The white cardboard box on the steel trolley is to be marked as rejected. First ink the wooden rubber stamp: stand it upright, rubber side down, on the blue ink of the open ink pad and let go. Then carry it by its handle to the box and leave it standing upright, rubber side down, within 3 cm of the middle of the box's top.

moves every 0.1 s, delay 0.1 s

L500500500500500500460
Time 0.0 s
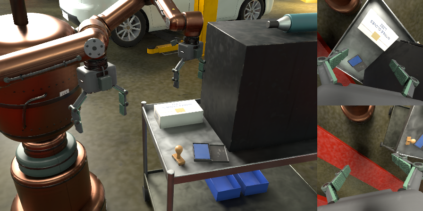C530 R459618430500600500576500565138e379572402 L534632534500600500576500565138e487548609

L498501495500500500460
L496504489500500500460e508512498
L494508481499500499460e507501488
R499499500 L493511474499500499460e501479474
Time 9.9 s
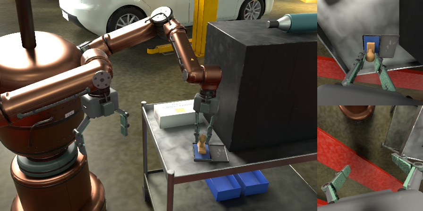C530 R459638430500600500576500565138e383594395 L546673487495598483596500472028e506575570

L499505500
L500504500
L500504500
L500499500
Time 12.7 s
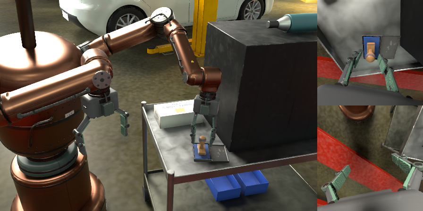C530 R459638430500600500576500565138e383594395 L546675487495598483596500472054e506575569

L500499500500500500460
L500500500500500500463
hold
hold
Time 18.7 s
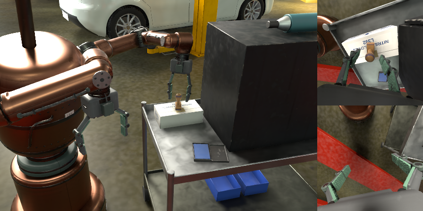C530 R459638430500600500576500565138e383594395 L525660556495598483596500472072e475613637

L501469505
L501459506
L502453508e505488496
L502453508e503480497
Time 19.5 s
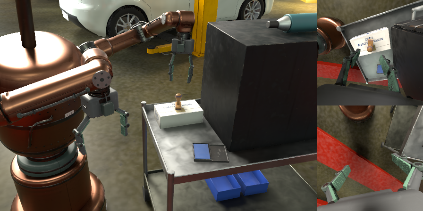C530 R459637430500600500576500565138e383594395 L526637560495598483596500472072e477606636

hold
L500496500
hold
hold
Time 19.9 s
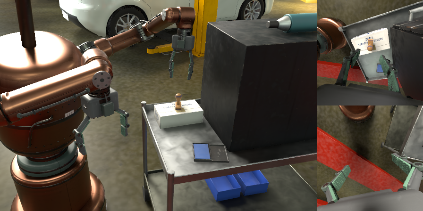C530 R459638430500600500576500565138e383594395 L526634560495598483596500472072e478605635

hold
hold
hold
hold
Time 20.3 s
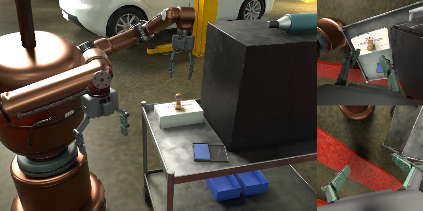C530 R459638430500600500576500565138e383594395 L526634560495598483596500472072e478604635

hold
hold
hold
hold
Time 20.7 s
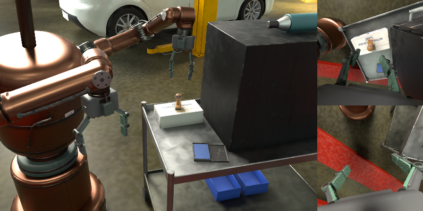C530 R459638430500600500576500565138e383594395 L526634560495598483596500472072e478604635

done
